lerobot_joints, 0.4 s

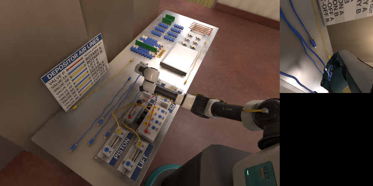R joints 20 30 67 -17 -54 9, 499 -608 904, -15 -63 -77, 95 -30 6, 3, tips 18 33 107, 18 58 108, 7 44 65, -10 40 58, -21 40 53. Torso joints 411. Base. Camera 382 123 1688, 10 -58 -81, -96 -26 7
{"j1.pos": 20.3, "j2.pos": 30.0, "j3.pos": 66.8, "j4.pos": -17.4, "j5.pos": -54.3, "j6.pos": 8.6, "grip.pos": 3, "thumb_x.pos": 17.8, "thumb_y.pos": 33.2, "thumb_z.pos": 106.6, "index_x.pos": 18.3, "index_y.pos": 57.7, "index_z.pos": 108.3, "middle_x.pos": 6.8, "middle_y.pos": 44.2, "middle_z.pos": 64.7, "ring_x.pos": -9.6, "ring_y.pos": 40.1, "ring_z.pos": 58.3, "little_x.pos": -21.3, "little_y.pos": 40.3, "little_z.pos": 52.6, "t1.pos": 411.2, "forward.pos": 0.0, "left.pos": 0.0, "turn_left.pos": 0.0}

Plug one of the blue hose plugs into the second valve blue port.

{"j1.pos": 15.6, "j2.pos": 36.3, "j3.pos": 86.4, "j4.pos": -16.1, "j5.pos": -70.1, "j6.pos": 34.9, "grip.pos": 0, "thumb_x.pos": 18.2, "thumb_y.pos": 40.7, "thumb_z.pos": 103.1, "index_x.pos": 19.8, "index_y.pos": 49.2, "index_z.pos": 103.9, "middle_x.pos": 6.8, "middle_y.pos": 45.2, "middle_z.pos": 63.2, "ring_x.pos": -10.0, "ring_y.pos": 41.5, "ring_z.pos": 56.9, "little_x.pos": -21.4, "little_y.pos": 41.7, "little_z.pos": 51.1, "t1.pos": 411.3, "forward.pos": 0.0, "left.pos": 0.0, "turn_left.pos": 0.0}
